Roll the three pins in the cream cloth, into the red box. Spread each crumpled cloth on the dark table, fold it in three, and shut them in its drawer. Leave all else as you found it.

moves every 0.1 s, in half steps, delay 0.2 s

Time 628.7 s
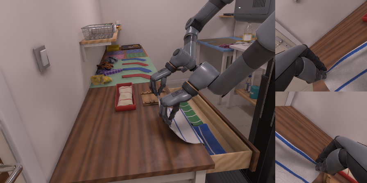C524 R518601469486599499401486493000t515537625i524551625m506553626r487547621e588529549 L523601406487599499599514507000t515462624i524448625m506449625r487452621e586499346

R522498503500500504500 L522498501500500504500
R522500503500500506500 L524500503500500506500
R524500501500500506500 L524500503500500506500
R526502501500500506500 L526500503500500506500e506506498
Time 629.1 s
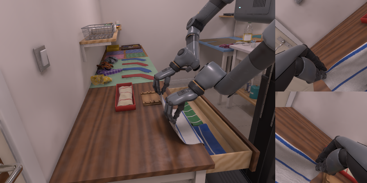C524 R523601469484599499402484493000t515537625i524551625m506553626r487547621e590529551 L527601406483599499598517507000t515462624i524448625m506449625r487452621e588499345

R526504501500500508500 L526502501500500508500e506508498
R526508501500500508500 L524508501500500510500e508514500
R526512503500500510500 L526514501500500510500
R526516503498500510500 L526516501500500510500
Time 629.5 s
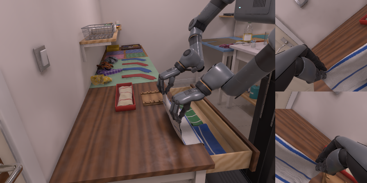C524 R528601470479598499403479493000t515537625i524551625m506553626r487547621e594530552 L532601407479598499597521507000t515461624i524448625m506449625r487452621e590501344

R526516501498500510500 L526516501500500510500
R526516501500500510500 L526516503500500510500
R526518501500500510500 L524518503498500510500
R524520501500500510500 L522520503500500510500
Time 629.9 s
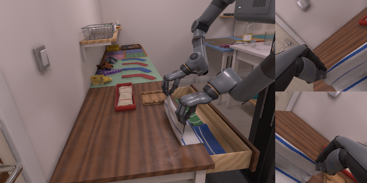C524 R534604470471596498405471493000t515537625i524551625m506553626r487547621e599532553 L538604407471596498595529507000t515461624i524448625m506449625r487452621e592505344

R522522501500500510500e510510494 L524520501500500510500
R522522501500500510500e508510494 L524520501500500510500
R522522501500500510500e510510494 L522522501500500510500
R522522501498500510500 L522524501500500510500
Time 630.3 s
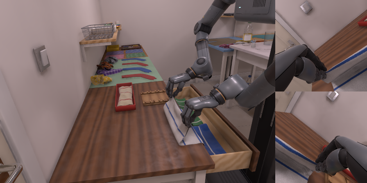C524 R539608471464593498407464493000t515537625i524551625m506553626r487547621e602535552 L543608407463593498593537507000t515461624i524448625m506449625r487452621e595511346

R524522501497500512500 L522524501499500512500
R524522503499500512500 L522522501499500512500e505526516
R522522503500500510500 L522520501499500512500
R520522501500500510500 L520520503498500510500
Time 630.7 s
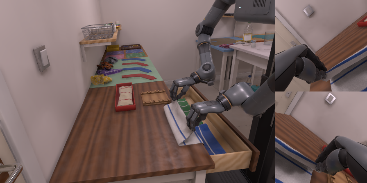C524 R543613471456590497410456494000t515537625i524551625m506553626r487547621e605537550 L548613408456590497590544507000t515461624i524448625m506449625r487452621e597517348

R520522501500500510500 L520522503498500510500
R520520501499500512500 L520520501500500510500
R520518501499500512500 L520520501500500510500
R520520503500500510500 L520520501499500512500
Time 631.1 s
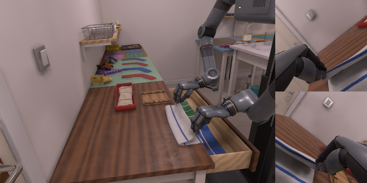C524 R547617471449586496414449494000t515537625i524551625m506553626r487547621e608540548 L552617408449586496586552506000t515461624i524448625m506449625r487452621e599523352

R518520501500500510500 L518518503499500512500
R516518501500500510500 L518516501500500510500
R516516501498500510500 L516516501500500508500
R516516503500500508500 L514516501500500510500
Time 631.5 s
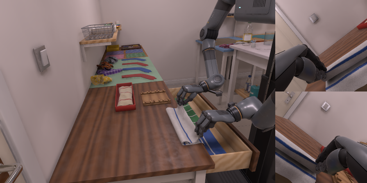C524 R551621472442581496419442494000t515537625i524551625m506553626r487547621e610542544 L556621408441581496581559506000t515461624i524448625m506449625r487452621e602529355

R516516501500500508500 L514516501500500510500
R514514501500500508500 L514514503500500508500
R512512501500500508500 L512512503500500506500
L508506502
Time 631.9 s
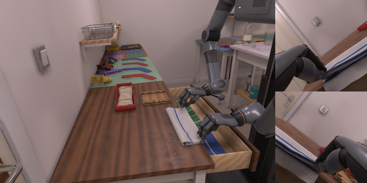C524 R554625472437577496423436495000t515537625i524551625m506553626r487547621e612545541 L559624408436576496576564506000t515461624i524448625m506449625r487452621e605533359

R502502500
hold
hold
R502500500500500502500 L500500500498500502500
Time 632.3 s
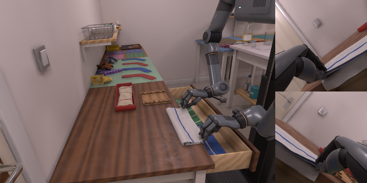C524 R556626472434575495425434495000t515537625i524551625m506553626r487547621e613546539 L561626409434575496574567506000t515461624i524448625m506449625r487452621e607535361

R502500500500500504500t504524490i499490495m500493495r500505501 L502502498498500504500t504477490i499512495m500505497r500496501
R502502500t502503497i501509501m500509499r499517501 L502502500500500504500t502498498i501494500m500490500r498483502
R502502500500500502500t502483499i502522500m500521498r498526501 L502502500t502518499i502480500m500475501r498474500
R502502500500500504500t501476500i502521501m500519500r498524499 L502500500500500502500t501525500i502478500m500480500r498473500
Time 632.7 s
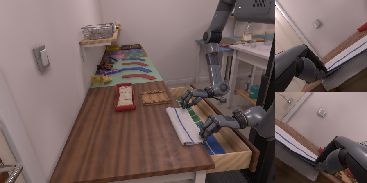C524 R556626472432574495427432495000t515538624i524552625m506554626r487551622e613546538 L561626408432574495573568505000t515461624i524448625m506448625r487449622e607536361

R502502500t500478500i502518499m500514499 L502500500500500504500t500523500i502483499m500487499r499486498
R502502500498500504500t500490500m500508500 L500502500500500504500t500511500i501490499m500493499
Rm500504500 L500502500500500504500t500503500
R502502500500500502500m500502500r500501500 L502502500r500499500e496504508
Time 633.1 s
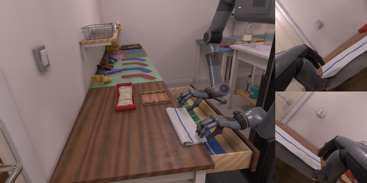C524 R556627472431572495428431495039t517519624i526574625m506574625r485576621e613547537 L561626409431572495572569505039t517482624i526427625m506427625r485422622e607537362

R502502500500500504500 L502504500500500502500
R502504500 L500504500498500504500
R502506500500500502500 L502504500e514510505
R502506500500500504500 L502506500500500504500e518510503
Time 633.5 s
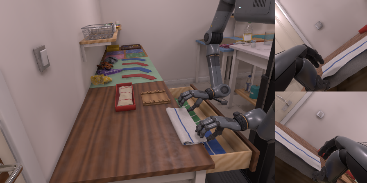C524 R557627472429570495430429495046t517515624i526578624m506578624r485578621e614547536 L561627409429570495570571505046t517485624i526422625m506422625r485422621e607538364

R502508500 L502508500e518512507
R500508500500500504500 L500508500500500504500
R500508500 L500510500
R500510502500500502500 L500510500500500502500
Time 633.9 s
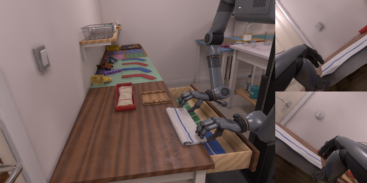C524 R557628472427569495432427496046t517515624i526578624m506578624r485578621e614548534 L561628409427568494568573504046t517485624i526422625m506422625r485422621e610540365

R498510500 L498508500
R496508498500500502500 L498508500500500502500
R496508500 L496508500
hold
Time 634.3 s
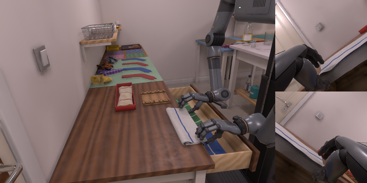C524 R557630472426567494433426495046t517515624i526578624m506578624r485578621e614549531 L561630409426567494567574504046t517485624i526422625m506422625r485422621e612541367

L500502500
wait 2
L500500500
R496500500 L496500500
R492500500 L492500500
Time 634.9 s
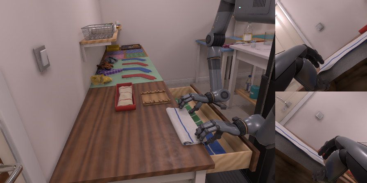C524 R556631472426567494433426496046t517515624i526578624m506578624r485578621e614549530 L561631409426567494567574504046t517485624i526422625m506422625r485422621e612542368

R492500500 L492500500
R492500500 L492500500
R492500500 L492500500
R492500500 L492500500
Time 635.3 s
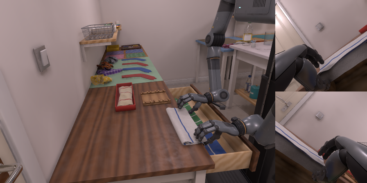C524 R555631472426567494433426496046t517515624i526578624m506578624r485578621e614549530 L559631408426567494567574504046t517485624i526422625m506422625r485422621e612542368

R492500500 L492500500
R492500500 L492500500
R492500500 L492500500
R492500500 L492500500
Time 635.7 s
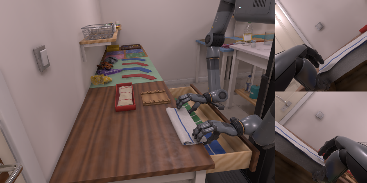C524 R553631472426567494433426496046t517515624i526578624m506578624r485578621e613549529 L558632408426567494567574504046t517485624i526422625m506422625r485422621e611542369

R492500500 L492500500
R492500500 L492500500
R492500500 L492500500
R492500500 L492500500
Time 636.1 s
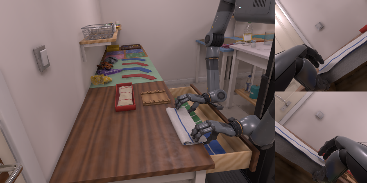C524 R551631472426567495433426496046t517515624i526578624m506578624r485578621e612549529 L556632408426567494567574504047t517485624i526422625m506422625r485422621e610542369

R502500500 L500500500
Lt501497500
hold
L500500500t501497500
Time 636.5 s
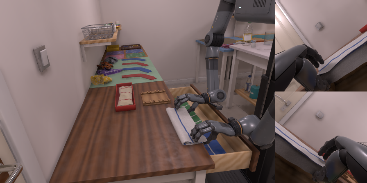C524 R551631471426567494433426496047t517515624i526578624m506578624r485578621e612549529 L556632408426567494567574504048t516486624i526422625m506422625r485422621e610542369

hold
Lt501497500
hold
R498500500 Lt500497500
R496500500
R494500500
Lt500496499
